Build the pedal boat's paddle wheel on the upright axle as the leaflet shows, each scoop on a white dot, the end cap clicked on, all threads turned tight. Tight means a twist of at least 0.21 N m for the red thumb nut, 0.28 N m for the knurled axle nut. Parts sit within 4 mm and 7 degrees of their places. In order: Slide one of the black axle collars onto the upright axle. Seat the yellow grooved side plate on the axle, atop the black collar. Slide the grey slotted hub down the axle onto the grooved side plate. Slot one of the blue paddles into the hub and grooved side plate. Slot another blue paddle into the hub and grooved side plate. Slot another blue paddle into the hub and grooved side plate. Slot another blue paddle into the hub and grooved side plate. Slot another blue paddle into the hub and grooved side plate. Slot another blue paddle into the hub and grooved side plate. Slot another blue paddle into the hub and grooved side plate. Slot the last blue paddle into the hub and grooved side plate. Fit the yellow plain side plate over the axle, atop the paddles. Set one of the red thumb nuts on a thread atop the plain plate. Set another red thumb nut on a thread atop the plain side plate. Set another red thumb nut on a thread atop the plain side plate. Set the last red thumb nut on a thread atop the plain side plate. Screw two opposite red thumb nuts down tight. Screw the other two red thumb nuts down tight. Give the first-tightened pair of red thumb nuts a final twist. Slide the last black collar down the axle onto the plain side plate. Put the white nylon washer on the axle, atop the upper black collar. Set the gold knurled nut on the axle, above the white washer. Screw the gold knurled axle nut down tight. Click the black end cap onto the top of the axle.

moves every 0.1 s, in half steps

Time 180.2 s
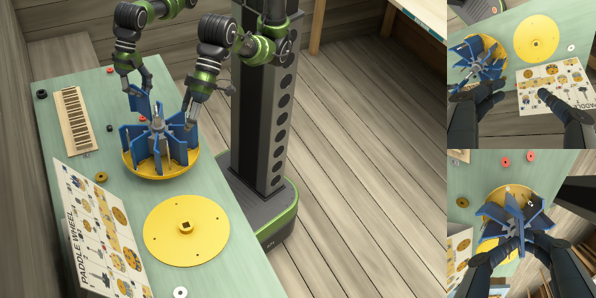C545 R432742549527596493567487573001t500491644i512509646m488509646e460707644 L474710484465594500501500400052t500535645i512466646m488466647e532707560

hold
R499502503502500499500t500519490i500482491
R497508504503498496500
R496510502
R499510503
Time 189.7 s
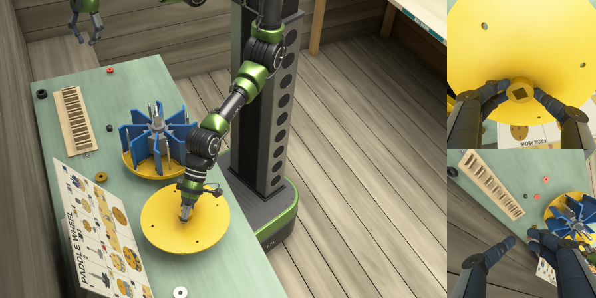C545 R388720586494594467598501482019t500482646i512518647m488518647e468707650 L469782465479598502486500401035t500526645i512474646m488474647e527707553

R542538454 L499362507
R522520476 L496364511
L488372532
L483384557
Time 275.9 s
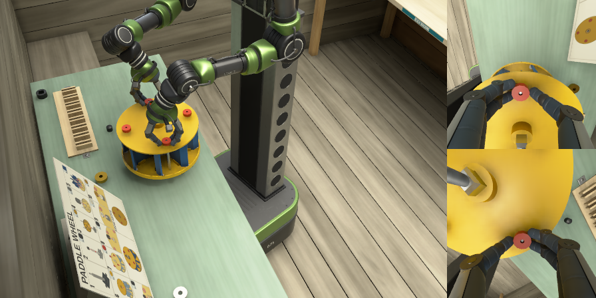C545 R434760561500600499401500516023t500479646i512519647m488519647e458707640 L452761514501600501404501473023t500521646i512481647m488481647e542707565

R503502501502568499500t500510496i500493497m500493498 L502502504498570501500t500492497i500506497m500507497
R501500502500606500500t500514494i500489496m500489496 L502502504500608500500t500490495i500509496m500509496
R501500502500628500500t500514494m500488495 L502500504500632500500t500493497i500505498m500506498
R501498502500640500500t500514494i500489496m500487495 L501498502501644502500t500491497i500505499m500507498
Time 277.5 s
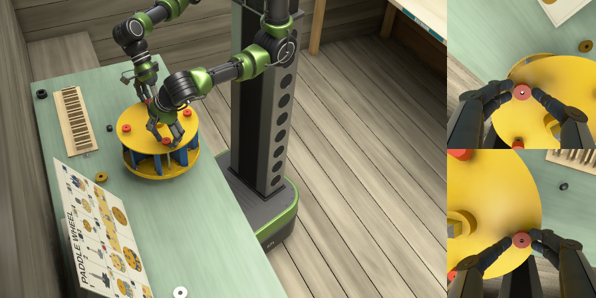C545 R435760562499600500427499569029t500476645i512521646m488523646e463707650 L453760514502600501406501533032t500526645i512477646m488477646e536707562

R500500500501376497500t500503501i500496501m500496501 L498500501497372504500t500495501i500503501m500504501
R501498502501398497500m500495500 L498500501497396504500t500491500m500505500
R501500502502446499500t500505500i500495500m500494500 L498498501497448504500t500495500i500505500m500506500
R504500503502502499500t500502499i500498499m500498499 L499500503499504503500i500501499m500502499
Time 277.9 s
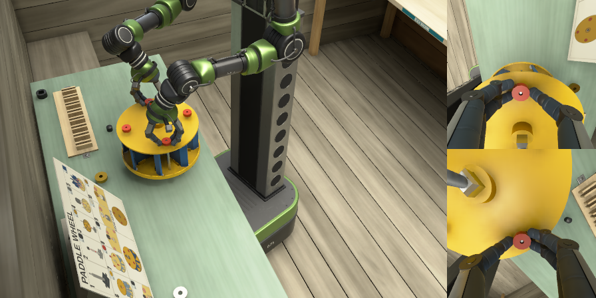C545 R434761561500600499401500515022t500479646i512518647m488519647e458707640 L452761514501600501404501472023t500520646i512480647m488480647e542707565

R503502501502558499500t500506498i500495498m500495498 L502500504498560501500t500495498i500505499m500507498
R501500502500600500500t500511496i500491497m500491497 L504500503500602500500t500492497i500505498m500508497
R501500502500626500500t500514495i500489496m500488496 L501500502500628500500t500494498i500504499m500506498
R501500502500638500500t500512495m500489496 L501498502501642502500t500492497i500504499m500507498
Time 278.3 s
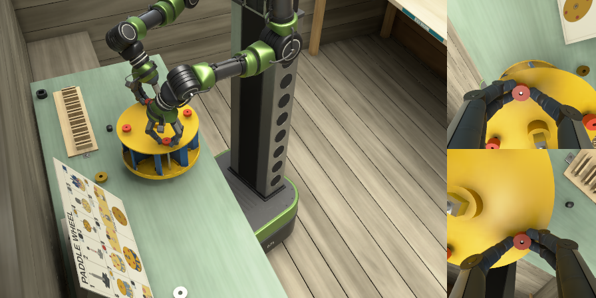C545 R434761561500600501417499556018t500481645i512516646m488517646e461707646 L453761515501600500401501516020t500520645i512483646m488482646e538707564

R501498502500642500500t500513495i500490496 L501498502501648502500t500490497i500505499m500508498
R501498502498644501500 L501498502501650502500t500489496i500506498m500509497
R501498502496632502500 L501498502503634501500t500487496i500507498m500510497
R500498500496608502500 L503498501503612501500t500486494i500508497m500511496
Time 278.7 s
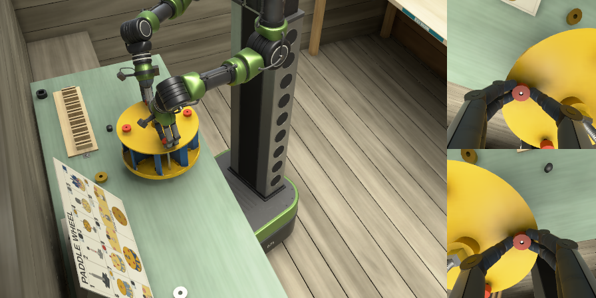C545 R434761561501600502482498598018t500481645i512515646m488517646e466706657 L453761515500600499445501584019t500519645i512484646m488482646e528707556

R502498499496574502500 L503498501503576501500t500485494m500512496
R502498499496540502500 L503498501502542499500
Rt500511496i500492497m500491497 Lt500486495
Rt500509497i500494498m500493498 Lt500491497i500505498m500508497
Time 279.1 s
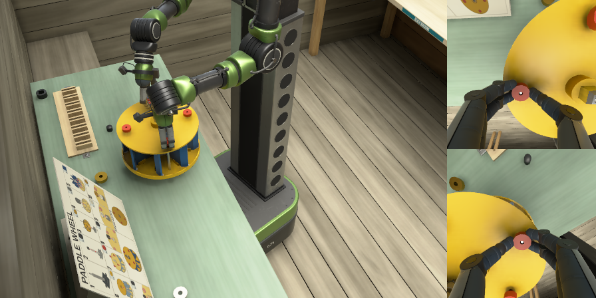C545 R434761561500600500514500599018t500481644i512516646m488517646e466706660 L452761515500600500476500597018t500519645i512484646m488482646e524707553

Ri500493498
hold
R503498501500496500500t500506498i500495498m500494498 L502496499500496500500t500493498i500504499m500506498
R503498501500476500500t500502499i500498499m500498499 L502496499500474500500t500498500i500501500m500502500
R503496501500448500500t500499500i500501500m500501500 L502496499500446500500t500501500i500499500m500499500
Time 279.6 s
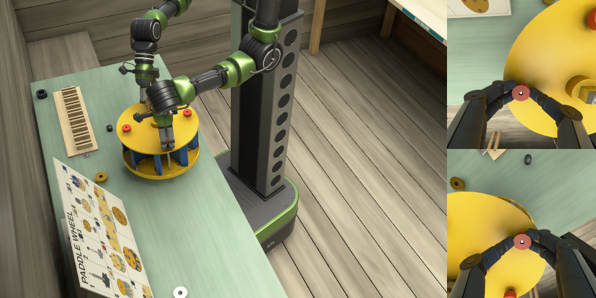C545 R434761561500600500511500599019t500481645i512517646m488517646e466706660 L452761515500600500473500596020t500520645i512484646m488482647e524707553

R501496502500412500500t500498500i500502500m500502500 L500496500500408500500t500502500i500498500m500498500
R503496501500382500500t500497500i500503500m500503500 L501496502500380500500t500503499i500496500m500497500
R503496501500364500500t500496500i500505500m500506500 L503498501500362500500t500504499i500494500m500495500
R503498501497358499500t500495500i500506500m500506500 L503498501500354500500t500504500i500494501m500495500
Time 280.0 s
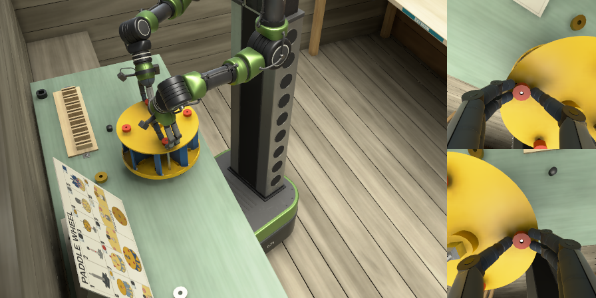C545 R434761561500600501455499589026t500477645i512520646m488521646e465707654 L453761515501600500423501564027t500524645i512480646m488479647e531708559

R501498502497358499500m500504500 L501498502498354501500t500504501
R501500502499362498500t500503501i500496500m500495500 L501500502499360503500t500497501i500503501m500505500
R501500502501382497500t500509500i500496500m500495500 L498500501497380504500i500505500m500505500
R501498502502410499500t500506500i500496500m500495500 L498498501497410504500t500494500i500506500m500505500
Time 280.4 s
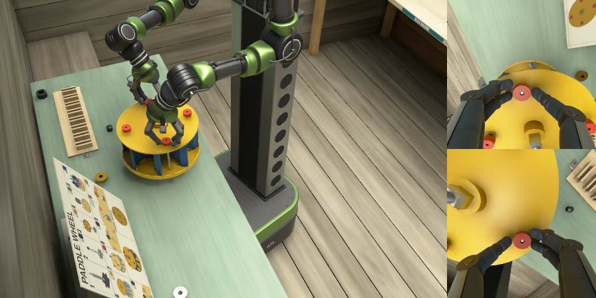C545 R435761561500600499405500532026t500477645i512520646m488521647e460708643 L453761514501600501401501489027t500524646i512479647m488479647e540707565

R501500502502464499500t500505500i500496500m500495500 L498498501497464504500t500494500i500505500m500505500
R501500502502518499500t500502499i500498499m500498499 L501500502498520501500t500497499i500502499m500502499
R501502502502572499500t500509497i500493498m500494498 L502502504498574501500t500493497i500505498m500507498
R501502502500610500500t500515494i500489496m500489496 L502500504500612500500t500489495i500508497m500510496
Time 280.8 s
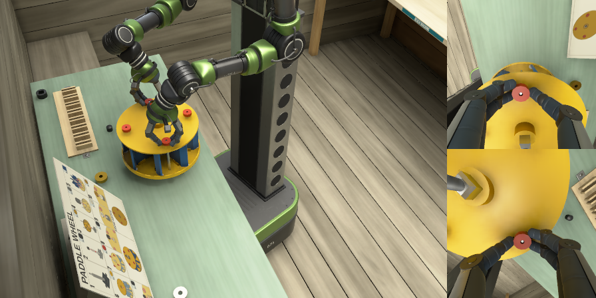C545 R434761561500600500404500528021t500481645i512518646m488518646e459708642 L453761514501600500401501486021t500520645i512484646m488481647e541707565

R501500502500630500500t500515494i500489496m500489496 L500500504501634502500t500491497i500505498m500507498
R501500502500640500500t500515494i500488496m500488496 L499498503501644502500t500490496i500506498m500509497
R501498502500644500500 L501498502501648502500t500489496i500506498
R501498502498644501500 L501498502501646502500t500487495i500508497m500511496
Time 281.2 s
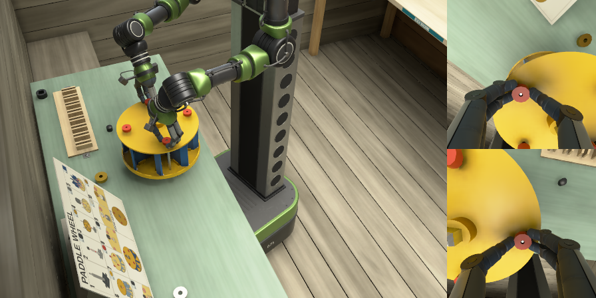C545 R434761561500600502450499587018t500482644i512517646m488517646e464707653 L452761515501600499420501560019t500519645i512485646m488482646e533707560

R501498502496624502500 L503498501503628501500t500486495i500509497m500512496
R503498501496596502500t500512495i500491497m500491497 L503498501503600501500t500488495i500507497m500510497
R503498501496542502500t500505498i500497499m500497499 L503496501502544499500t500495498i500502499m500504499
R503496501498488501500t500499500i500501500m500501500 L503496501500486500500t500501500i500499500m500499500
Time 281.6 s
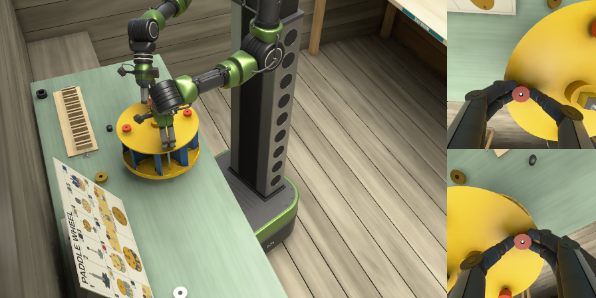C545 R434761561501600500507499600019t500481644i512518646m488517646e466706659 L452761515500600500469500595019t500519645i512485645m488482646e525707553

R504496503499432503500t500498500i500502500m500502500 L503496501499428498500t500502500i500498500m500498500
R504496503501392502500t500497500i500503500m500503500 L503496501500388500500t500503500i500496500m500497500
R503496501498368501500t500496500i500504500m500504500 L503496501500364500500t500504500i500495500m500496500
R502498499499358498500i500503500 L502498499500354500500
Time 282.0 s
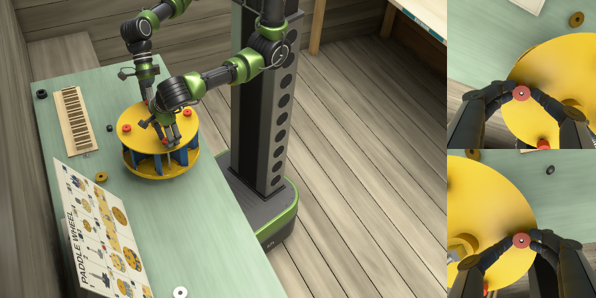C545 R435761562499600501459499591026t500477645i512521646m488520646e465707655 L453761515501600500426501567026t500523645i512481646m488479646e531708559

R500498500499356498500 L500498500500354500500t500502500
R500500500499360498500t500501501i500499501m500499501 L500500500499356503500t500499501i500500501m500502500
R500498500499378498500t500503501i500497501m500496501 L498498501497374504500t500496501i500503501m500505500
R503498501501402497500i500496500m500496500 L498498501497400504500
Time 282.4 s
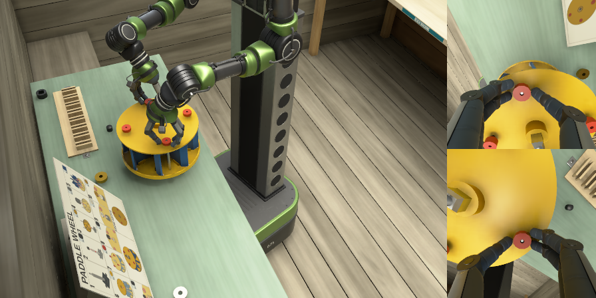C545 R434761561499600500406499535027t500477645i512522647m488521647e460708643 L453761514502600501400502492027t500524646i512480646m488478646e540707565

R503500501501452497500t500505500i500495500m500495500 L498498501497452504500t500495500i500504500m500505500
R503502501502508499500t500502499i500498499m500498499 L499500503499508503500t500497499i500501500m500501500
R501502502500564500500t500508497i500493498m500493498 L502502504498566501500t500491497i500506498m500506498
R501500502500604500500t500513495i500489496m500489496 L502500504498606501500t500486494i500511496m500511496
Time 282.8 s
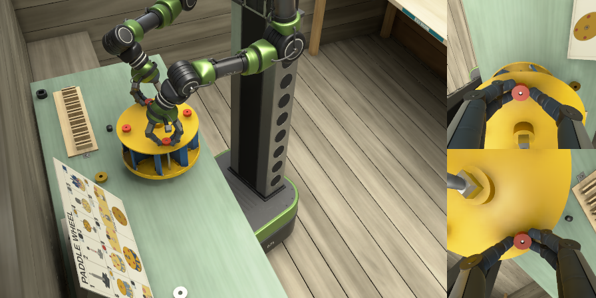C545 R435761561500600500403500526021t500480645i512519646m488518647e459707642 L452761514501600500401501483021t500520645i512482646m488481647e541707565

R501500502500626500500t500516494i500488496m500487495 L502500504498630501500t500485494i500512496m500512496
R501500502500638500500i500488496 L501498502501642502500t500484494m500512496
R501498502500644500500i500488496m500488496 L501498502501648502500i500511496m500512496
R501498502498644501500 L501498502503648501500
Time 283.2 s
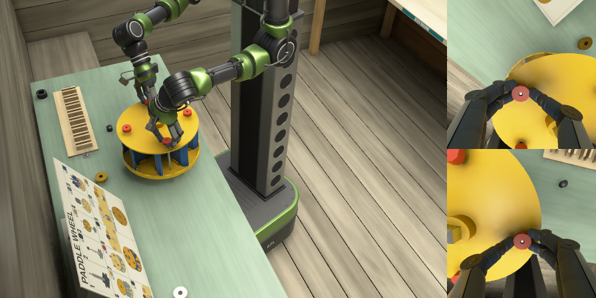C545 R434761561500600502447499585019t500481645i512518646m488516646e464707652 L453761515501600499417501556019t500519645i512484646m488482646e533707560

R501498502496628502500 L501498502503632501500
R501498502496606502500 L502498499503608501500
R500498500496570502500 L502498499502572499500
R501498502496538502500 L502498499502540499500
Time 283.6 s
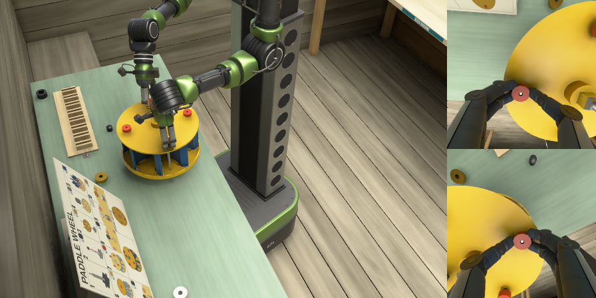C545 R434761561501600501508499600019t500481645i512518646m488516646e466706659 L452761515499600500470500595019t500519645i512484646m488482646e525707553

hold
R503498501
hold
hold
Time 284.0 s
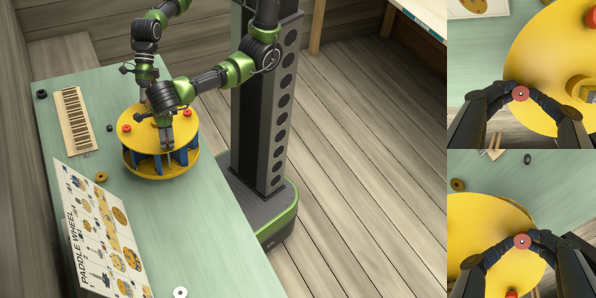C545 R434761561500600500515500599019t500481645i512518646m488516646e466706660 L452761515500600501477499597019t500519645i512484646m488482646e523707552

R501498502500478500500t500510497i500492498m500492498 L503496501500476500500t500490497i500507498m500508498
R501496502502450499500t500502499i500498499m500498499 L503496501500448500500t500498499i500502499m500502499
R502496504502414499500t500499500i500501500m500501500 L503496501499410498500t500501500i500499500m500499500
R503496501500384500500t500498500i500502500m500503500 L502496499499382498500t500502500i500497500m500498500
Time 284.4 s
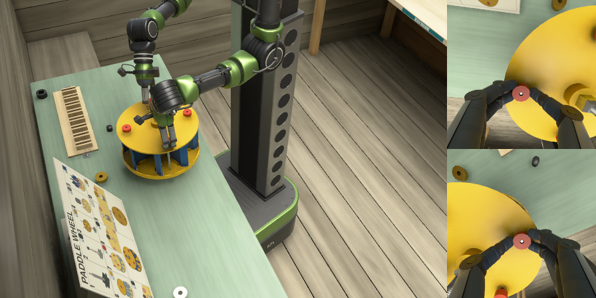C545 R434761561500600501492499600021t500479645i512518646m488517646e466706658 L452761515500600500454500589021t500521645i512484646m488481646e526707555

R503496501498366501500t500497500i500504500m500504500 L503496501500362500500t500503500i500496500m500496500
R502498499497358499500t500496500i500505500m500507500 L501498502498354501500t500504500i500493500m500495500
R502498499497358499500t500495500 L501498502499354503500t500504500i500494500
R500500500499360498500t500502500i500497500m500497500 L500500500499358503500t500501500i500502501m500503500
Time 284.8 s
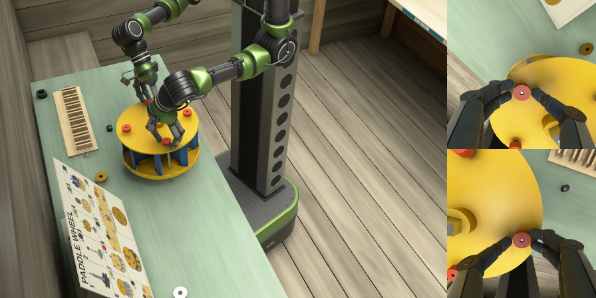C545 R434761562499600500425499566031t500475645i512523646m488523646e463707649 L453761515502600501404502529031t500525645i512478646m488477646e536707562

R503498501499378498500t500504500m500496500 L498500501497378504500i500503501
R501498502501406497500 L498498501497404504500t500500501i500504500
R501500502502460499500t500504500i500496500m500496500 L499498503497458504500t500501500i500504500m500504500
R501502502502514499500t500504500i500496500m500501500 L501500502498514501500t500498499i500502499m500501500
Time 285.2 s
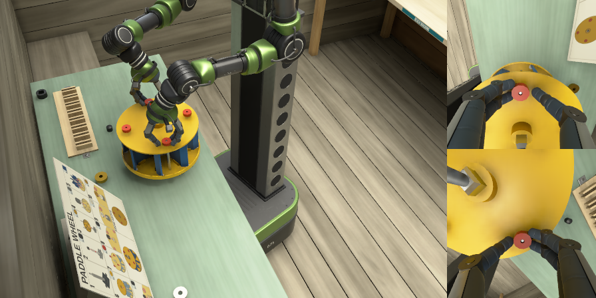C545 R434761561500600499401500514023t500479645i512519646m488519646e458707640 L452761514500600501404500471028t500526646i512481647m488480646e542707565

R503502501502568499500t500499500i500499500m500499500 L502502504498570501500t500492497i500506498m500505498
R501500502500606500500t500505498i500496498m500495498 L502500504500608500500t500486496i500510497m500509497
R501500502500628500500t500511496i500492497m500489497 L499498503501632502500t500484495i500512496m500511496
R500500500500640500500t500516494i500488496m500486496 L499498503501644502500
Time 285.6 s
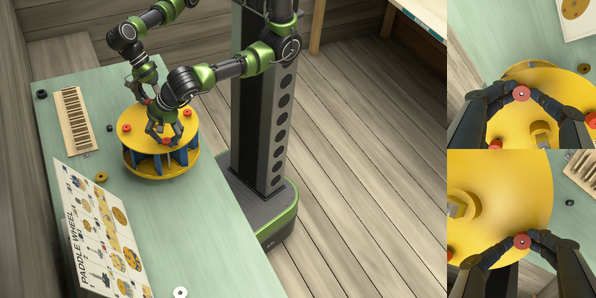C545 R434761561500600501419500558019t500481645i512517646m488518646e462707647 L453761515501600500402501520019t500520644i512485646m488484645e538707564

R501498502500644500500m500488496 L501498502501648502500t500486495i500511496m500511497
R501498502498644501500t500515494m500488496 L501498502501648502500
R501498502496628502500 L501496502503630501500
R502498499496602502500t500513495i500491497m500490496 L501496502503604501500t500488496i500510497m500509497
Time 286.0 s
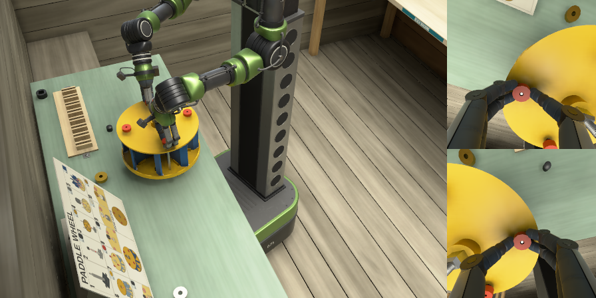C545 R434761561501600502485498599018t500481644i512516646m488517646e466706657 L453761515500600499448501586018t500520644i512485646m488484646e528707556

R502496499496548502500t500505498i500496499m500496499 L501496502502550499500t500495499i500504499m500504499
R503496501496492502500t500499500i500501500m500501500 L503496501502492499500t500501500i500499500m500499500
R503496501498436501500t500498500i500501500m500501500 L503496501500432500500t500502500i500498500m500498500
R503496501499394503500t500497500i500502500m500502500 L503496501500390500500t500503500i500497500m500497500
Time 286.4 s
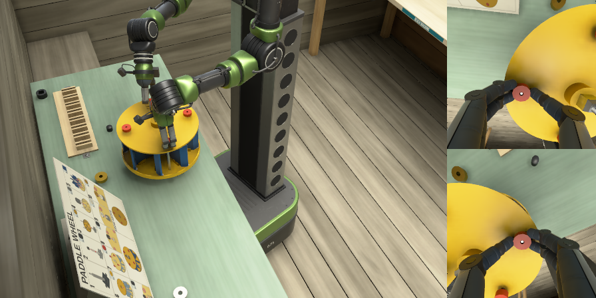C545 R434761561501600500495500600021t500480645i512517646m488519646e466706659 L452761515500600500457500590022t500522645i512484646m488482646e526707554

R503496501500370500500t500496500i500504500m500504500 L503496501500366500500t500503500i500496500m500497500
R503496501497358499500t500495500i500506500m500506500 L502498499500354500500
R502498499499358498500t500495501 L500498500500352500500
R500498500499360498500t500499501i500499500m500498500 L498500501499354503500t500500501i500501501m500501501
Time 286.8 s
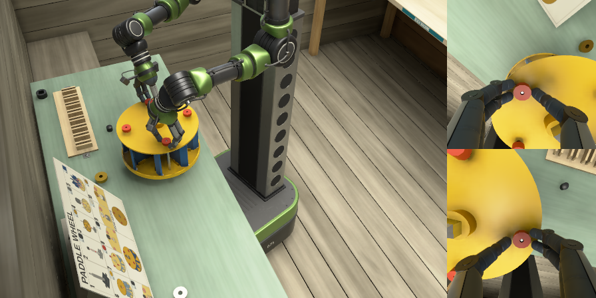C545 R435761562499600501435499576030t500475645i512522646m488523647e463707649 L453761514502600500410501543028t500525645i512480646m488480646e536707562

R500500500499376498500t500507501i500496500m500495500 L498498501497372504500t500497501i500504501m500504501
R501498502501398497500t500507500 L498498501497396504500i500504500m500504500
R503500501502446499500i500496500m500495500 L498498501497448504500t500496500
R503500501502502499500i500499500m500499500 L499500503499502503500t500495500m500501500
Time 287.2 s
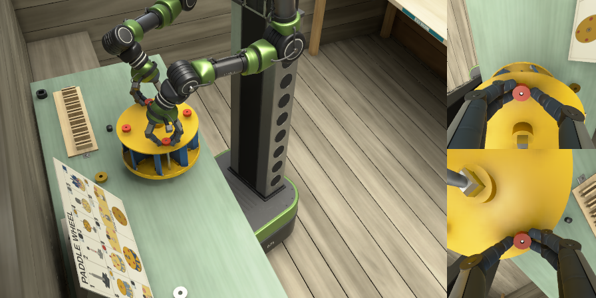C545 R434761561500600500401500515023t500479646i512519646m488519647e458707640 L452761514501600501404501472023t500522645i512483647m488481647e542707565

R501502502502558499500t500508497i500495498m500495498 L501500502498560501500t500499500m500503499
R501502502500600500500t500513495i500491497m500491497 L502500504498602501500t500494498i500505498m500507498
R499500503500626500500t500514494i500490496m500489496 L502500504498628501500t500490496i500509497m500511496
R499500503500638500500t500515494i500489496m500489496 L499498503501642502500m500509497
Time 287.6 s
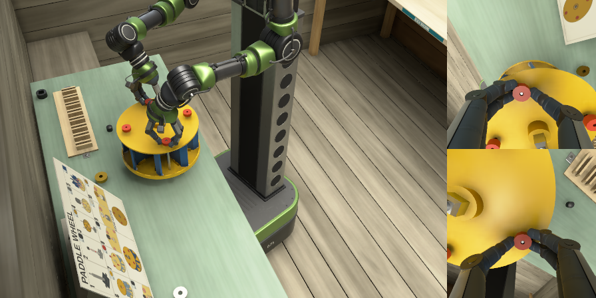C545 R434761561500600501417499555019t500482644i512518646m488518646e461707646 L453761515501600500401501516019t500520645i512485646m488483647e538707564

R501498502498644501500m500489496 L499498503501648502500t500489496m500509497
R501498502498644501500 L501498502503650501500t500488496i500508498m500510497
R501498502496632502500 L501498502503634501500t500487495i500508497m500511496
R501498502496608502500 L503498501503612501500
